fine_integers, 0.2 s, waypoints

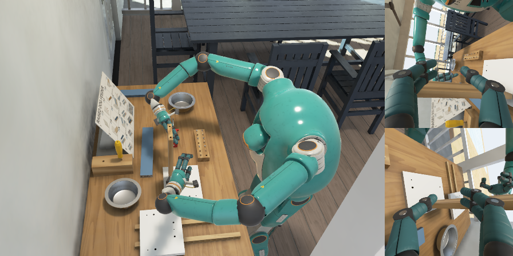R 483 -111 202, -41 79 -46, 11 54 84, 45, tips 0 -32 146, 12 30 147, -12 30 147. L 446 100 277, -45 -88 -16, -9 22 -97, 44, tips 0 31 145, 12 -31 147, -12 -30 147. Base. Camera 568 958 1283, -11 -72 -68, -99 12 4
48266,-11144,20182,1498,-23723,-13288,4457,0,-3153,14557,1151,3015,14686,-1152,3013,14687,44599,10047,27726,-3024,-20954,17143,4426,0,3109,14507,1152,-3064,14666,-1152,-2992,14650,0,0,0

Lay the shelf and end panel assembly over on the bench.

48763,-10701,19017,-1227,-22134,-13513,4512,0,-3179,14562,1151,3046,14692,-1152,3045,14693,45763,9809,26819,8,-19852,16777,4411,0,3117,14503,1152,-3085,14666,-1151,-3020,14654,2,-1,1
